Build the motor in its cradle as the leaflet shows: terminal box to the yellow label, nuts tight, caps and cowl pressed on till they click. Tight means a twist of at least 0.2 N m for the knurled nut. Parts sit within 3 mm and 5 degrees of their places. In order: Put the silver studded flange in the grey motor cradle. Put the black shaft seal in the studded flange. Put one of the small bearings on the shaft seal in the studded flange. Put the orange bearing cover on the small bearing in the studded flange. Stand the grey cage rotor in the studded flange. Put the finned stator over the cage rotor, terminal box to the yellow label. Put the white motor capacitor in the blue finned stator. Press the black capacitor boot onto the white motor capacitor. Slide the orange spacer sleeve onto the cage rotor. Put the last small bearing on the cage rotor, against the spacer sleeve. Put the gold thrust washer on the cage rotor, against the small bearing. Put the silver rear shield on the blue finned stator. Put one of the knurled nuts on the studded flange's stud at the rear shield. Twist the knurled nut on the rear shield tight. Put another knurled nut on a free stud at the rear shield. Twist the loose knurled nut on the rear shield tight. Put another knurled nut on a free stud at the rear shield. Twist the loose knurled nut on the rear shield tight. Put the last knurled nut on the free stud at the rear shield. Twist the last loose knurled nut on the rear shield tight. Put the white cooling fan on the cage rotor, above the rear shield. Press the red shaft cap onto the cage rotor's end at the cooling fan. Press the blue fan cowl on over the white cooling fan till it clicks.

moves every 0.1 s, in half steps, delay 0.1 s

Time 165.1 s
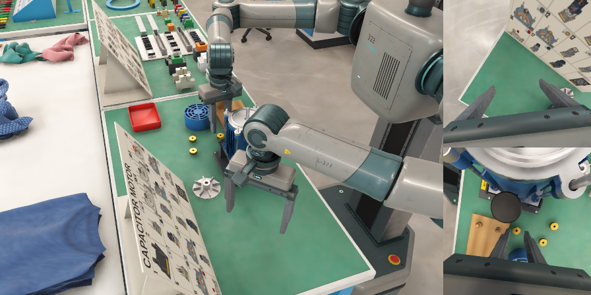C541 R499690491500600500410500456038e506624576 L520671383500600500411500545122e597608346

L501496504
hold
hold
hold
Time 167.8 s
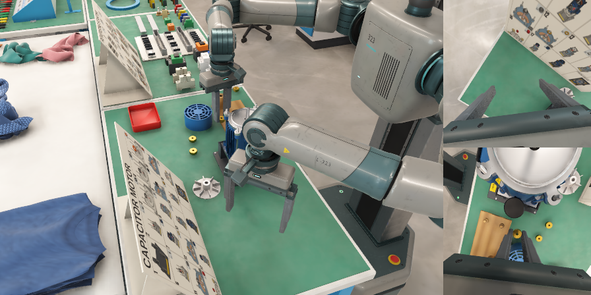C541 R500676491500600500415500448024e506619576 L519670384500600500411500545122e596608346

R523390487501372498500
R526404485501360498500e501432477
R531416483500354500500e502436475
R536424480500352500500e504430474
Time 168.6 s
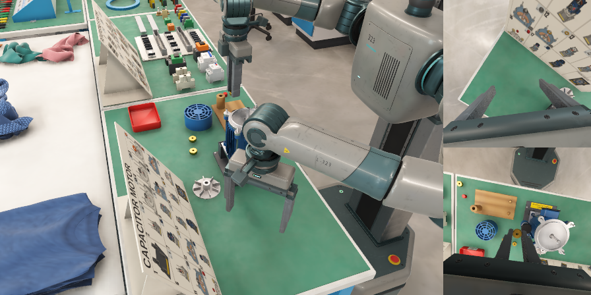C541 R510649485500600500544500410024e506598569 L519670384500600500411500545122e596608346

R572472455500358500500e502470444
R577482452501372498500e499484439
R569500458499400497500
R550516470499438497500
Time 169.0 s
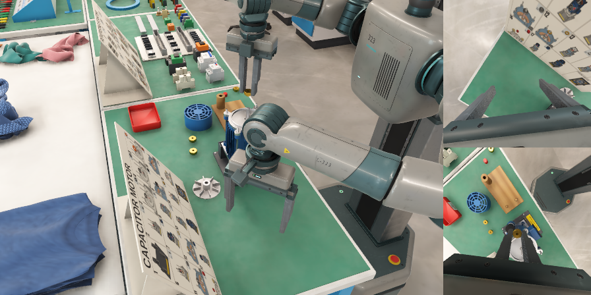C541 R521645477499600501593501463024e507592560 L520671384500600500411500545122e596608346

R528524484
R515520494
hold
hold
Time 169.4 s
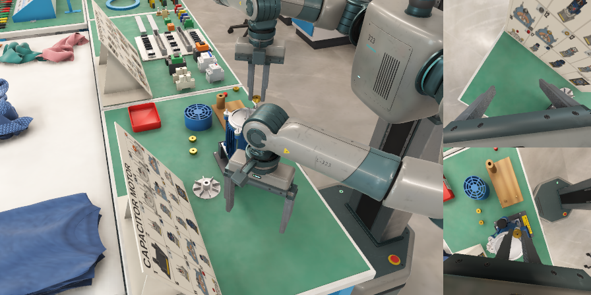C541 R525648474500600500598500482024e506595555 L519671384500600500411500545122e596608347

hold
hold
L501498503
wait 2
R501500503
R501506503499500502500
R501510503
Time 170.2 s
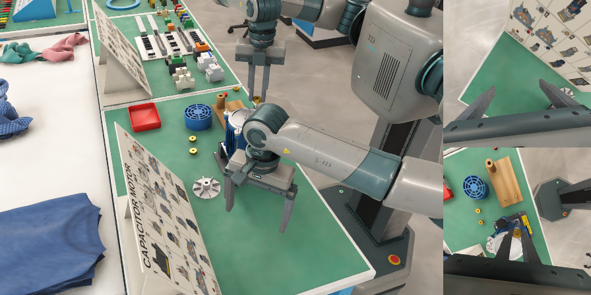C541 R526648474500600500598500482024e506595555 L519671384500600500411500545122e596608346

R501512503
R501512503
R501514503
R501514503
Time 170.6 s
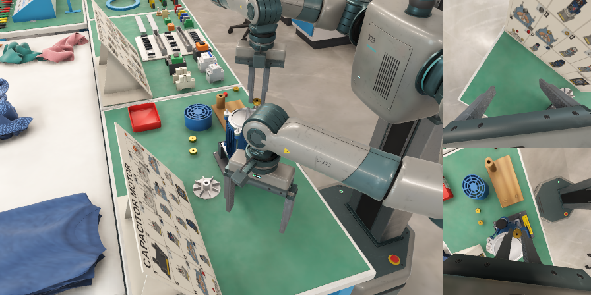C541 R526650474500600500598500482024e506596555 L519671384500600500411500545122e596608347

R501514503
R501512503
R501498503
hold
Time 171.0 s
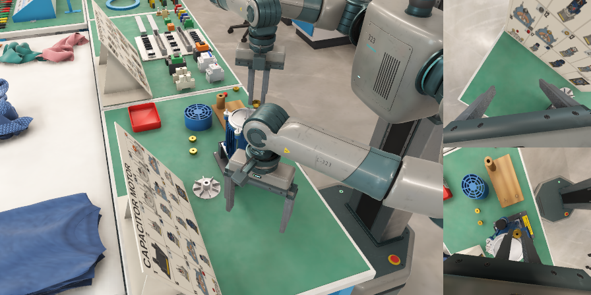C541 R525652474499600500598500482024e505597555 L520670384500600500411499545122e596608347

hold
hold
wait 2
R503498503500548500500
R503498503500596500500
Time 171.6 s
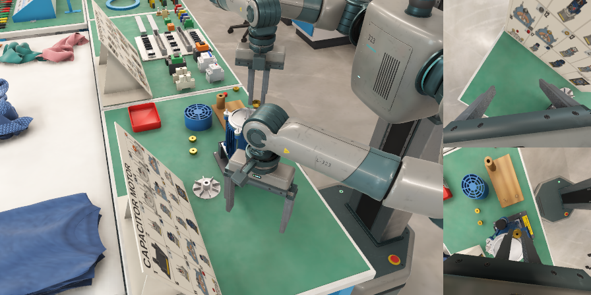C541 R525651474500600500598500482024e505597555 L519671384500600500411500545122e596608347

R503498503500636500500e506472502
R503498503500652500500
R503498503500658500500
R503498503500660500500e509466505
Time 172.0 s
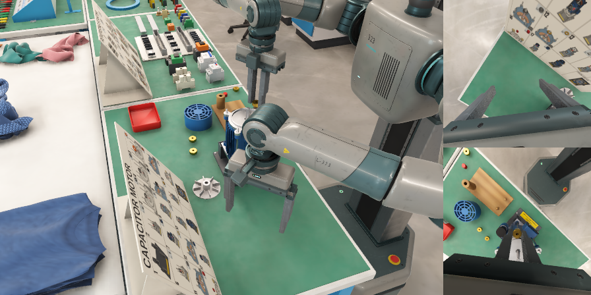C541 R525652474499600500572500431024e506594556 L519671384500600500411500545122e596608347

R503498503500660500500
R503498503500660500500e511460504
R505498504500660500500
R506498502500662500500
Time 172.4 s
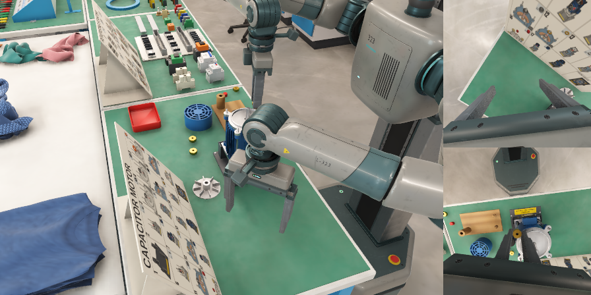C541 R525652474500600500494500400024e508588557 L519671384500600500411500545122e596608346

R506498502500662500500e512462502
R506498502500662500500
R506498502498660499500e516456503
R506498502500660500500
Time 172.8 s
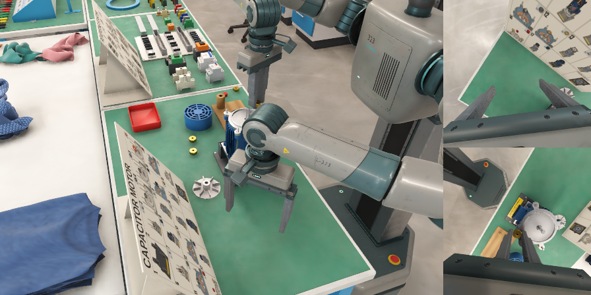C541 R525652474500600500420500440024e510582557 L519671384500600500411500545122e596608347

R504498501500660500500
R504498499500660500500e518456496
R504498499500660500500
R504498499500662500500e523450495
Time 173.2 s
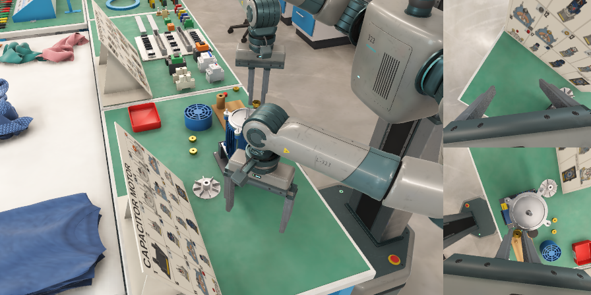C541 R526652474500600500402500522024e512575558 L519671384500600500411500545122e596608347

R504498499500662500500
R504498499500662500500
R504498499500660500500e527448490
R503498499499660502500
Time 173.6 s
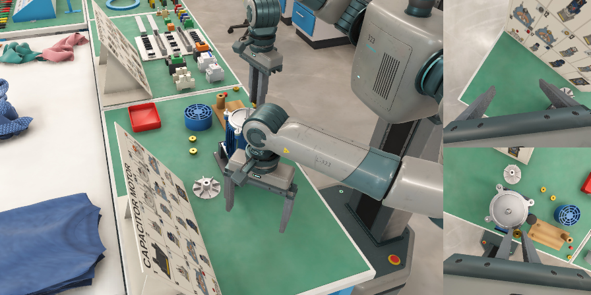C541 R526652474500600500454500589024e516567557 L519671384500600500411500545122e596608347

R503498499499660502500
R502498501499662502500e537444483
R502498501498662499500
R502498501498654499500e541444478
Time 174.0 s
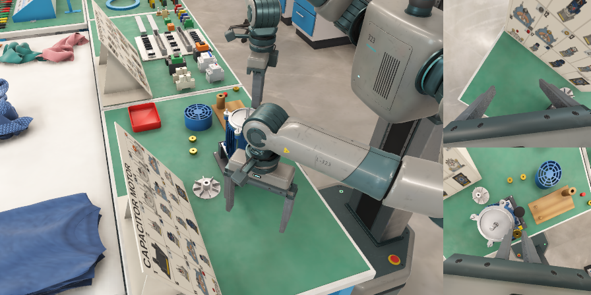C541 R526652474500600500538500593024e521558555 L519671384500600500411500545122e596608347

R502498501500612500500
R502498501499566502500
hold
hold
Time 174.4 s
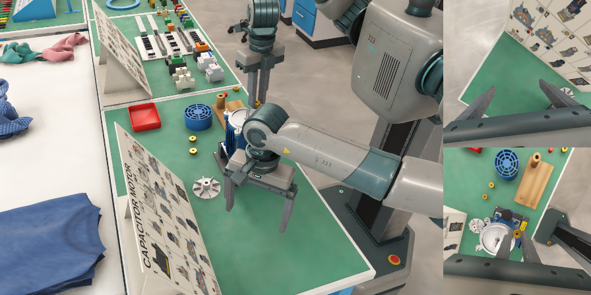C541 R526652474500600500587500549024e527550552 L519670384500600500411500545122e596608347

hold
hold
R504498501500450500515
R504500501500400500508
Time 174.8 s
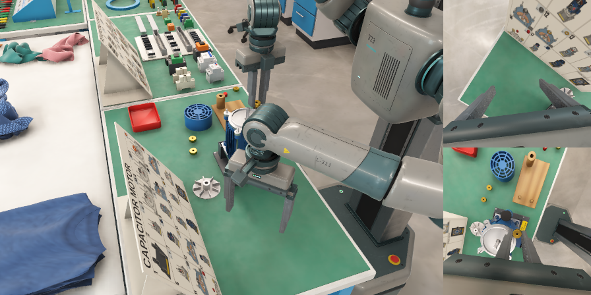C541 R526652474500600500590500545024e527550552 L519671384500600500411500545122e596608347

R501500503500358500500e456562519
R501500504500342500500
R501500504500336500500e459564516
R501500504500334500500
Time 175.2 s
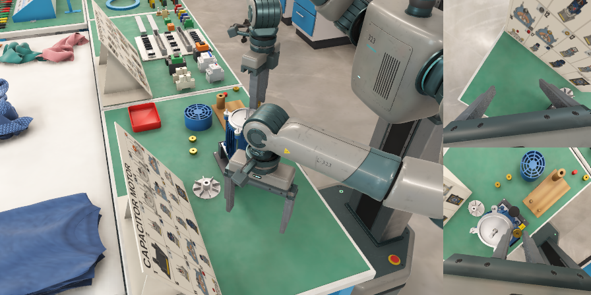C541 R526652474500600500548500588032e522557554 L519671384500600500411500545122e596608347

R501500503500334500500e465562511
R501498503501334498500
R501498503500334500500e471556505
R501498503500334500500
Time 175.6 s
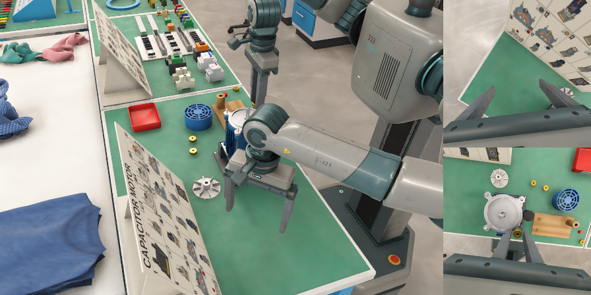C541 R526652474500600500461500592032e516567557 L519671384500600500411500545122e596608347

R501500504500334500500
R501500504500334500500e477554501
R501500504500336500500
R501500503500340500500
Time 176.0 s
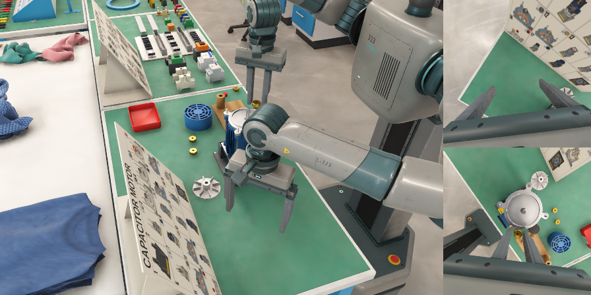C541 R526652474500600500404500527032e512575558 L519671384500600500411500545122e596608347

R502498501500342500500e483544494
R501498503500342500500
R501498503499342502500
R501500503499342502500e487542494
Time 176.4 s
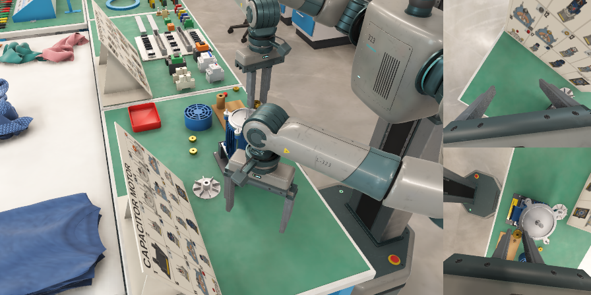C541 R526652474501600500417501444032e509582557 L519670384500600500411500545122e596608347

R501500503499342502500
R501500503500342500500
R502500501500342500500e490538492
R501500503500342500500
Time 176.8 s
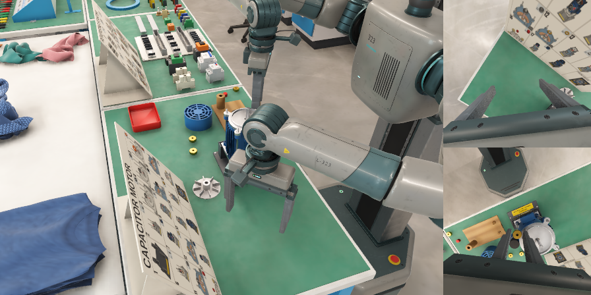C541 R526652474500600500487500401032e508588557 L519671384500600500411500545122e596608346

R501498503500340500500
R501498503500340500500e492536493
R501498503500342500500
R502500501500342500500
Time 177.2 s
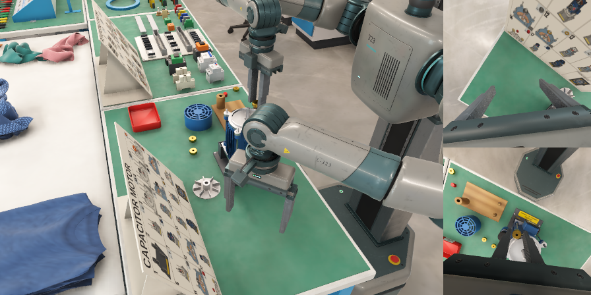C541 R526652474500600500567500426032e506594556 L519671384500600500411500545122e596608346

R501500503500360500500
R502500501500402500500e497518497
R501498503
hold
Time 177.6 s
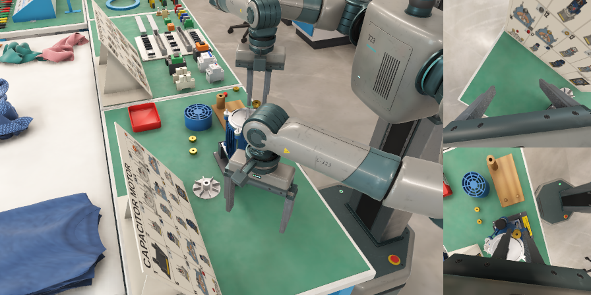C541 R526652474500600500600500492032e505599555 L519671384500600500411500545122e596608347

hold
hold
hold
R501498503500548500488e506466506
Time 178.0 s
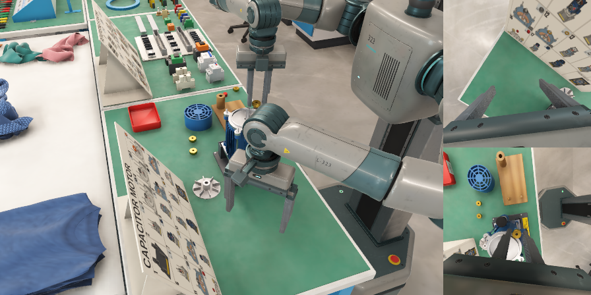C541 R526652474500600500600500501032e505598555 L519671384500600500411500545122e596608347

R501498503500596500500e509452509
R503498503500634500500
R503498503500650500500e510456508
R503498503500656500495
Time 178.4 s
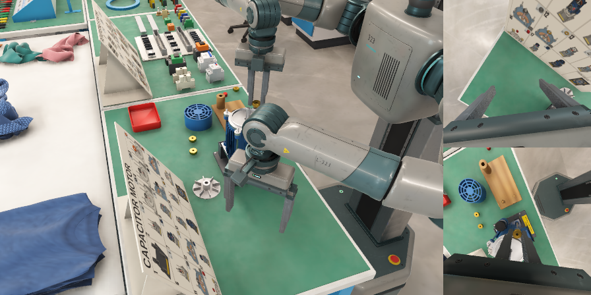C541 R525652474500600500594500465024e506593556 L519671384500600500411500545122e596608347

R503498503500658500500
R503498503500656500500
R503498503500652500500
R504498501500650500500
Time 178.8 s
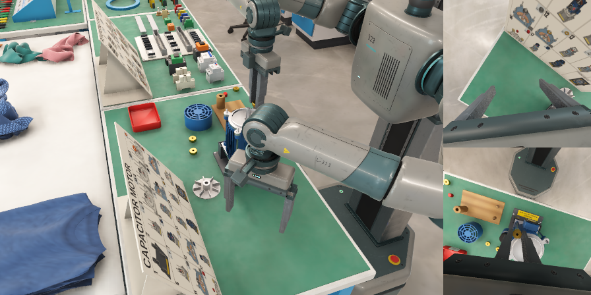C541 R525652474500600500536500407024e508587557 L519671384500600500411500545122e596608346

R504498501500650500500
R504498501500654500500
R504498501500656500500e513462498
R504498501500658500500
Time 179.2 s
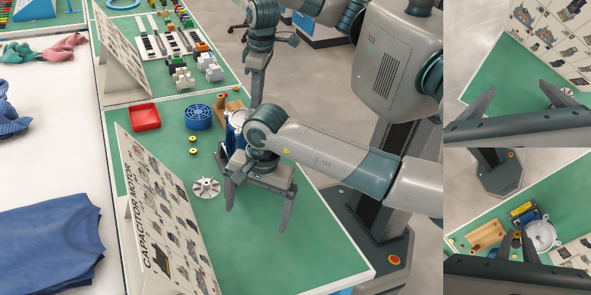C541 R525652474500600500457500410024e509583558 L519671384500600500411500545122e596608347

R504498501500662500500
R504498501500664500500e518456496
R504498501500666500500
R502496501500666500500e523448493
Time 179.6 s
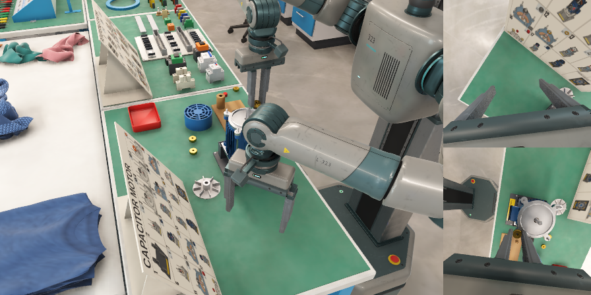C541 R525652474500600500403500474024e512576558 L519671384500600500411500545122e596608347

R502496501500666500500
R502496501500666500500e527446490
R502496501500666500500
R502496501500666500500e532444487
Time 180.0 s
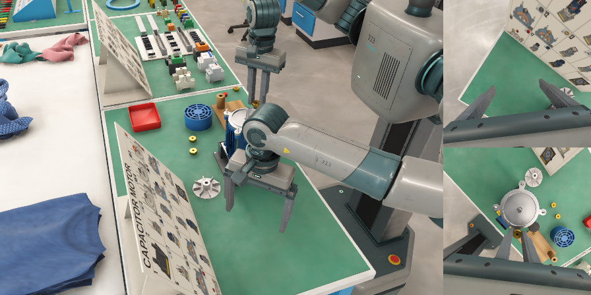C541 R526652474500600500420500559024e515568557 L519671384500600500411500545122e596608347

R502496501500666500500
R502496501500666500500
R502496501499666502500e539440479
R502496501499666502500
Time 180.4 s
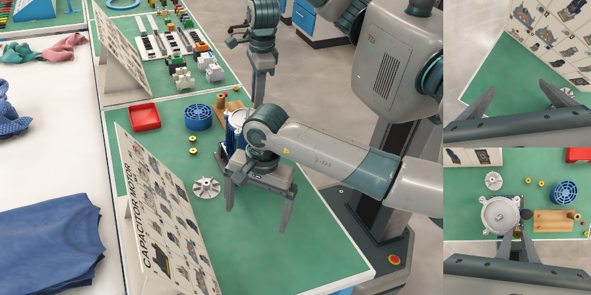C541 R526652474500600500496500600024e521559555 L519671384500600500411500545122e596608347

R501496503500666500500e550434470
R501496503500652500500
R501496503500608500500
hold
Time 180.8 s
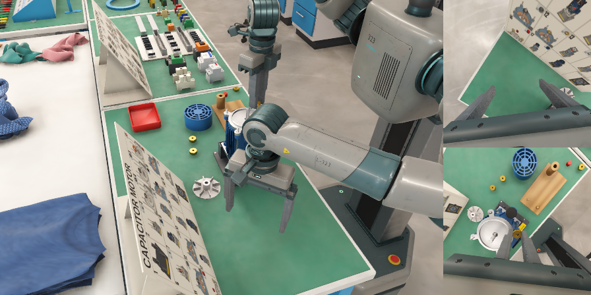C541 R526652474500600500575500567024e528549552 L519671384500600500411500545122e596608347

hold
hold
hold
hold
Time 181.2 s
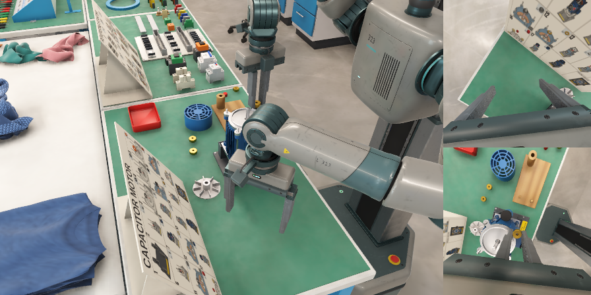C541 R526652474500600500589500545024e530546550 L519671384500600500411500545122e596608347

R501496503500452500515
R501496503500402500508e463544517
R501498503500360500500
R501500503500342500500e451566521
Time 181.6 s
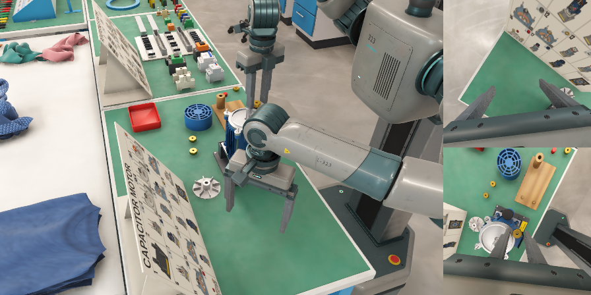C541 R526652474500600500579500561037e528548551 L520670384499600500411499545122e596608346

R501500503500336500500
R501498503500334500500e457566515
R501498503500334500500
R501498503500334500500e463562511
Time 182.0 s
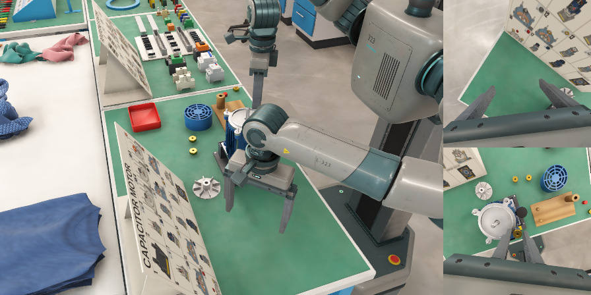C541 R526652474500600500505500600032e521558555 L519671384500600500411500545122e596608347

R501500503500334500500
R501500503500334500500e468558506
R501500503500334500500
R501498503500334500500e475554500
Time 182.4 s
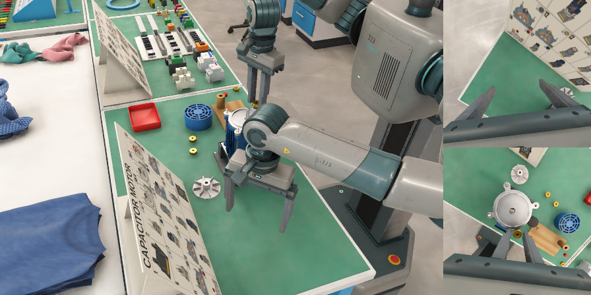C541 R526652474500600500425500566032e516568557 L519671384500600500411500545122e596608347

R501498503500334500500
R501498503500334500500e479550499
R501500503500336500500
R501500503500340500500e482546498
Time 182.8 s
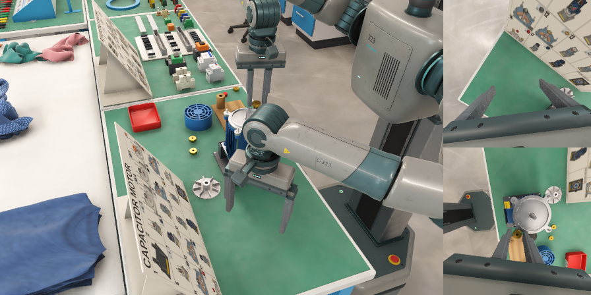C541 R526652474500600500402500483032e512576557 L519671384500600500411500545122e596608347

R501500503500342500500
R501498503500342500500
R501498503500342500500e486542497
R501498503500342500500
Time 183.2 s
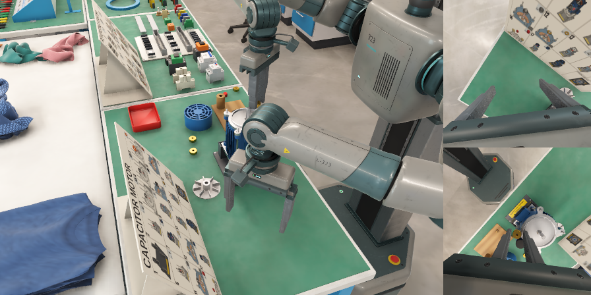C541 R526652474500600500449501414032e509583557 L519671384500600500411500545122e596608347

R501498503500342500500
R501500503500342500500e489540496
R501500503500342500500
R501500503500342500500
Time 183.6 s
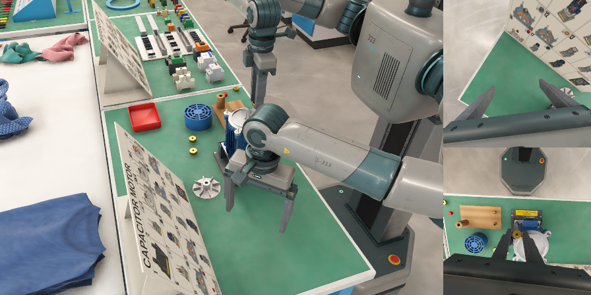C541 R526652474500600501532501405032e507589556 L519671384500600500411500545122e596608346

R503498503500340500500e491536495
R501498503498340499500
R501498503500362500500
R501500503500408500500
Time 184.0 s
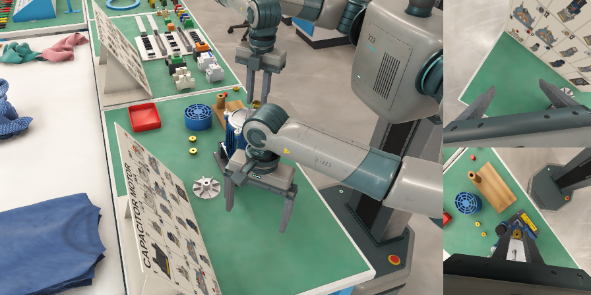C541 R526652474500600500592501462032e506594556 L519671384500600500411500545122e596608346

hold
hold
hold
hold
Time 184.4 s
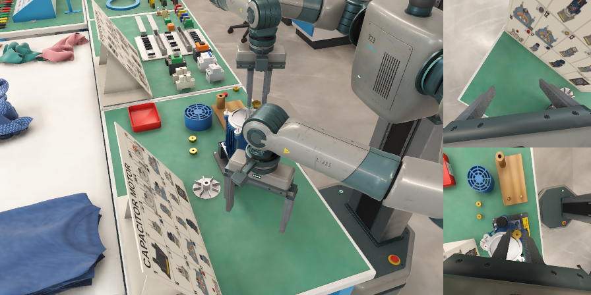C541 R526652474499600500600501501032e505597555 L519671384500600500411500545122e596608346

hold
R501498503500548500488e503486505
R501498503500594500500
R501498503500634500500
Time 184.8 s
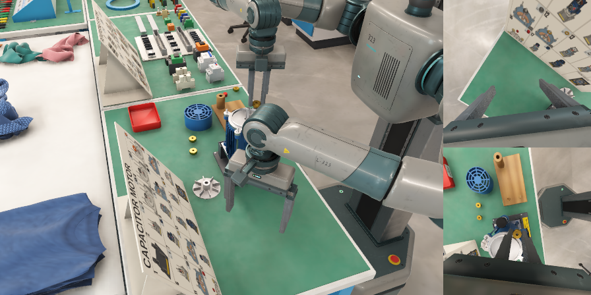C541 R526652474500600500600500491024e505597555 L519671384500600500411500545122e596608346

R501498503500650500500e507470504
R503498503500656500495
R503498503499658502500
R503496503499658502500e509464505
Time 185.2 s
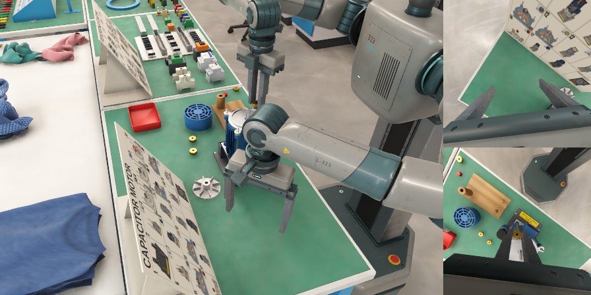C541 R525652474500600501563500423024e507592556 L519671384500600500411500545122e596608347

R504496501499658502500
R504496501500658500500e511460504
R504496501500658500500
R504496501500658500500
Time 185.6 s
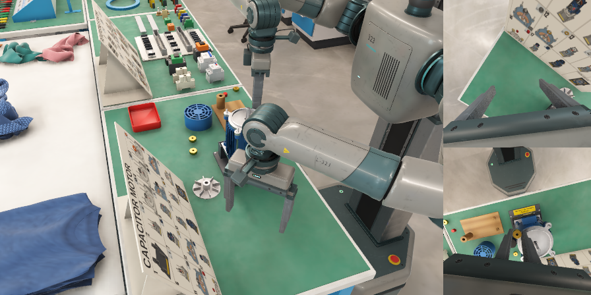C541 R525652474500600500483500401024e508586557 L519671384500600500411500545122e596608347

R504496501500658500500e514460503
R504496501500660500500
R502496501500662500500e517454499
R502496501499664502500
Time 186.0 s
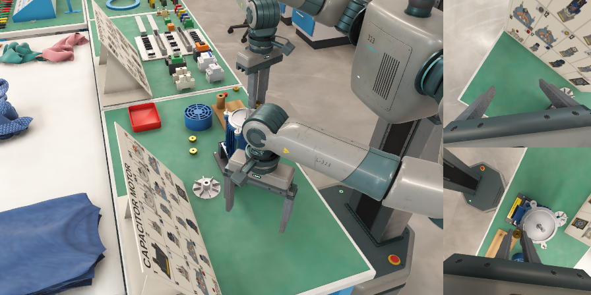C541 R526652474500600500415500448024e510580557 L519671384500600500411500545122e596608347

R502496501499666502500e520452498
R502496501499666502500
R502496501500666500500e524448497
R502496501500666500500
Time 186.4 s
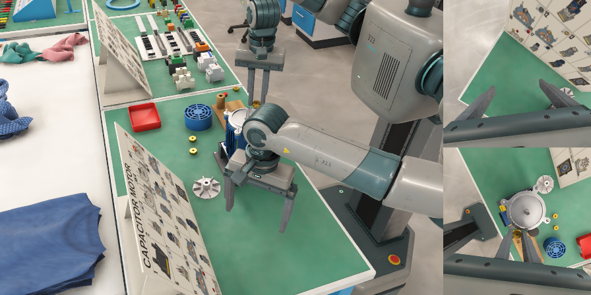C541 R526652474500600500406500534024e513572557 L519671384500600500411500545122e596608347

R502496501500666500500
R502496501499666502500e530444491
R502496501499666502500
R502496501499666502500e537438483
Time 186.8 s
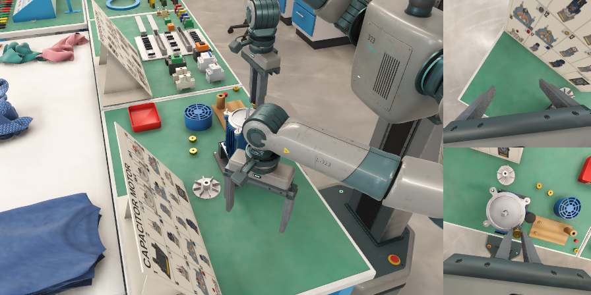C541 R526652474500600500467500594024e518564556 L519671384500600500411500545122e596608347

R502496501500668500500
R502496501500668500500e544438477
R502496501500666500500
R501496503499644502500
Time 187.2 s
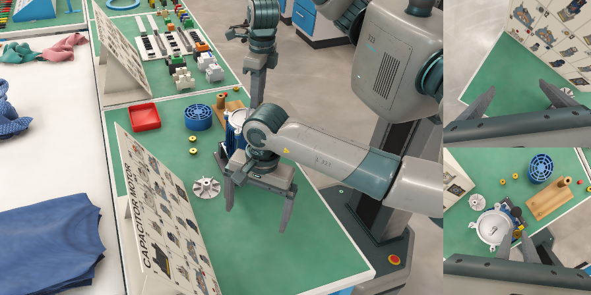C541 R526652474500600500554500584024e524554554 L519671384500600500411500545122e596608347

R501496503499596502500
R501496503499552502500
hold
hold
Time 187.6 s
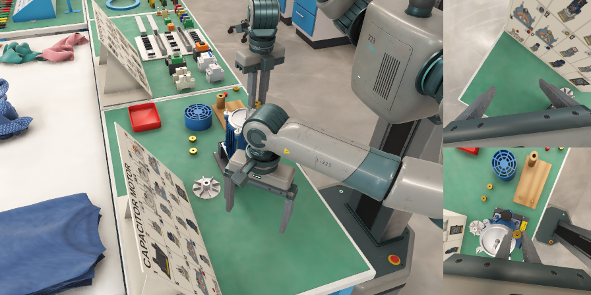C541 R526653474500600500589500546024e529548551 L519671384500600500411500545122e596608347

hold
hold
R502496501500450500515e483520507
R502496501500400500508
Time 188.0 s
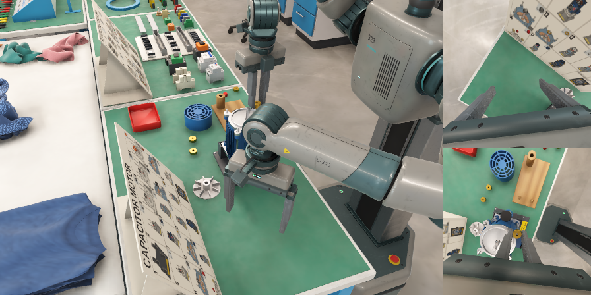C541 R526653474500600500589500545024e529547551 L519671384500600500411500545122e596608347

R501496503500358500500e454558523
R501500504500342500500
R501500504500336500500e453566520
R501500503500334500500
